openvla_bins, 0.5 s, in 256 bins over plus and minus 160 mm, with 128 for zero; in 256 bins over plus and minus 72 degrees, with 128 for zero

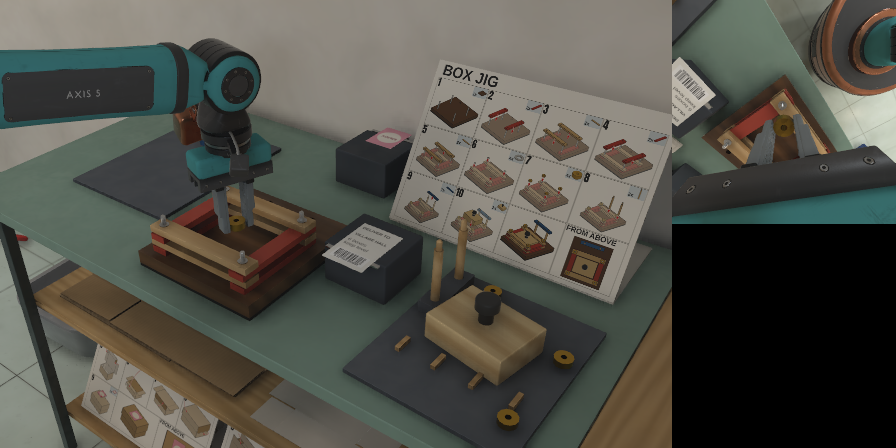R -148 -6 1084, 2 84 53, -86 29 -43, 26. Base. Camera 730, -1 -84 -54

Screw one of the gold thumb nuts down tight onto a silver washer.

64 101 168 128 84 100 0 128 128 128
